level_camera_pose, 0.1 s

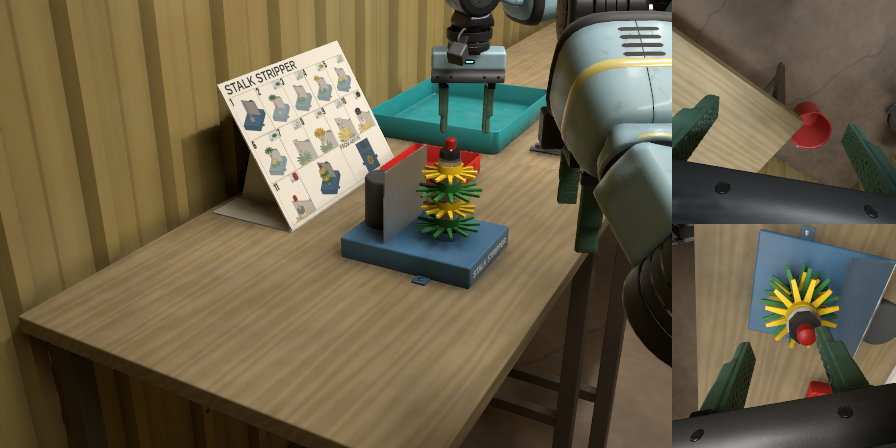R 197 386 1188, 0 100 0, -99 0 12, 55. L 244 342 740, 0 100 0, -11 0 -99, 110. Base. Camera 629, -1 42 91, 100 2 0
R549596547500600500401500512055 L561586435500600500489500401110 B500500500

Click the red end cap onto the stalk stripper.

R560593542500600500401500512080 L561585435
